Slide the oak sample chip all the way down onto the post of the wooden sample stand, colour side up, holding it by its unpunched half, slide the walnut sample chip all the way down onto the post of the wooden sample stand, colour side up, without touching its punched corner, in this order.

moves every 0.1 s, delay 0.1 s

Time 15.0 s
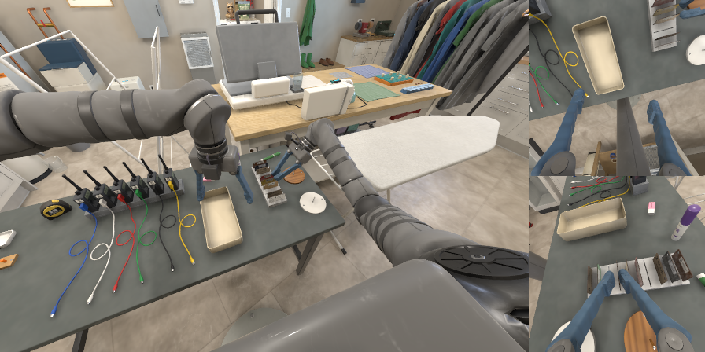C546 R510642383435571473466504594009e579616324 L472606328500600500600500494124e395536295

hold
R499504500
R498509500
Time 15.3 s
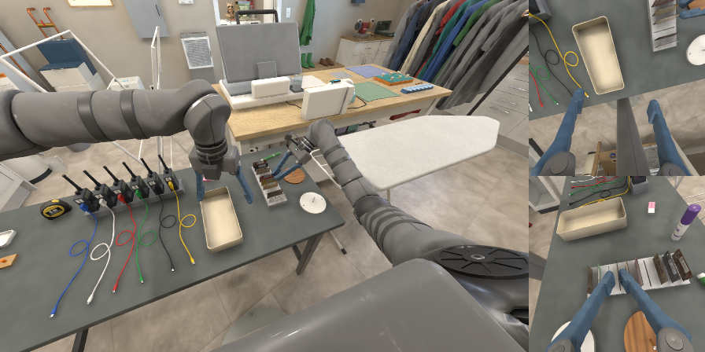C546 R510642383435571473466504594009e579616324 L472606328500600500600500494124e395536295

R498515499e492508496
R499518499
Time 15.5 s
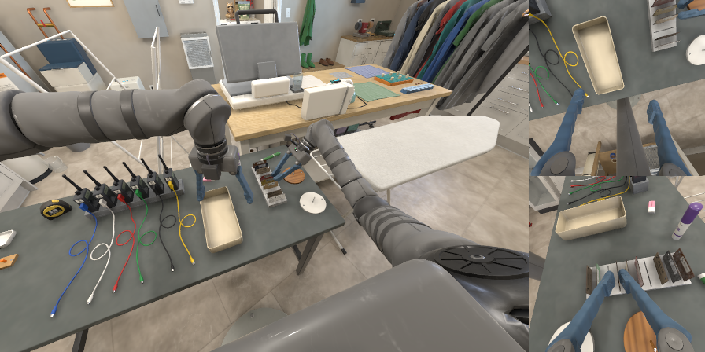C546 R509644383435571473466504594009e578617323 L472606328500600500600500494124e395536295

R500520499
R500520499
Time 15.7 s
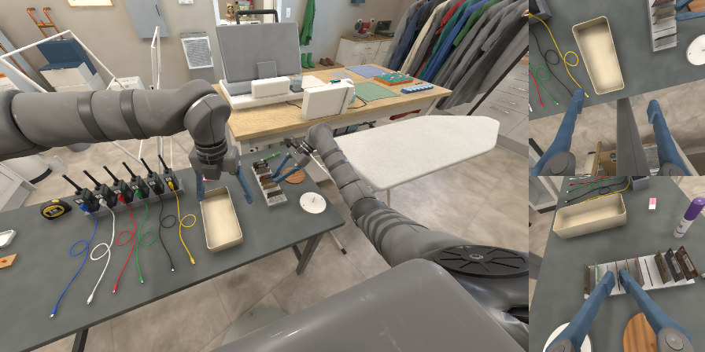C546 R510648383435571473466504594009e577619322 L472606328500600500600500494124e395536295

R500518499
R500515499
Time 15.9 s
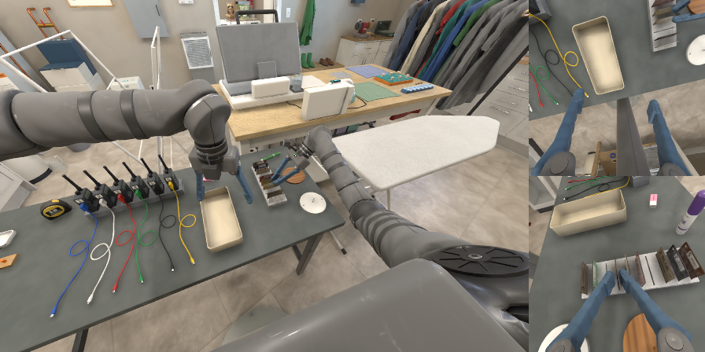C546 R509651383435571473466504594009e576620322 L472606328500600500600500494124e395536295

hold
hold
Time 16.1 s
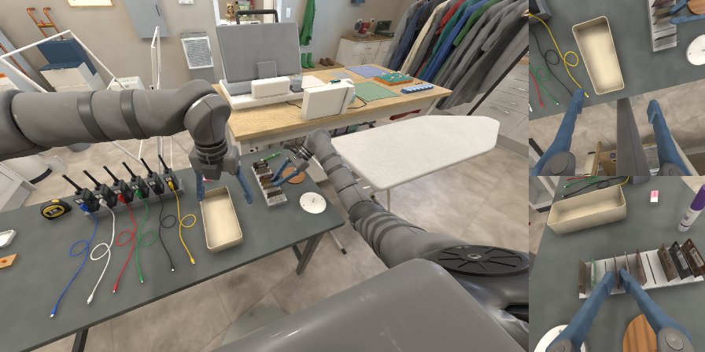C546 R510653383435571473466504594009e575621321 L472606328500600500600500494124e395536295

hold
R500501500500500500491
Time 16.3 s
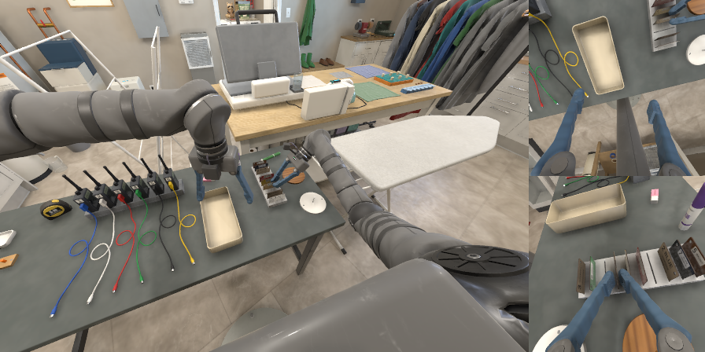C546 R510653383435571473466504594009e575621321 L472606328500600500600500494124e395536295

hold
hold
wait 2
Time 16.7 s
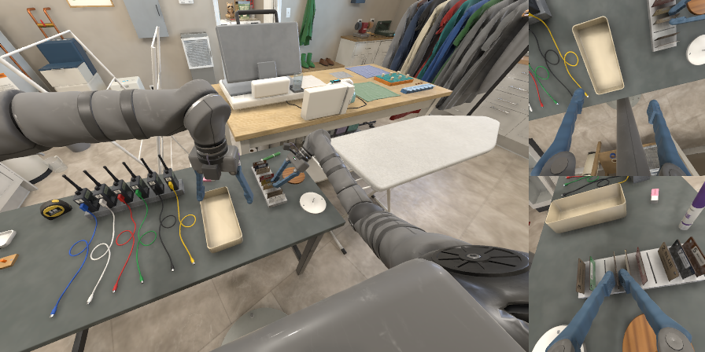C546 R510653383435571473466504594009e575621321 L472606328500600500600500494124e395536295

hold
hold
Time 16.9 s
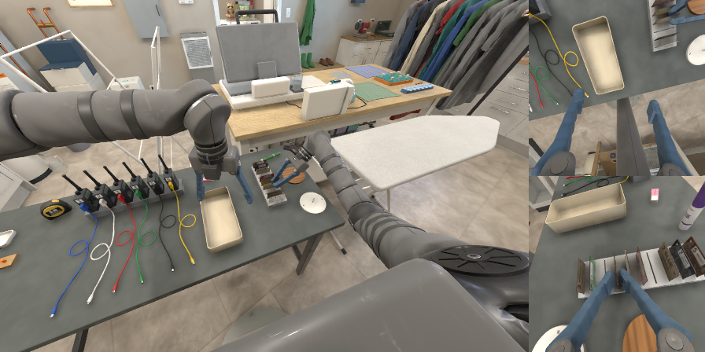C546 R510653383435571473466504594001e575621321 L472606328500600500600500494124e395536295

hold
hold
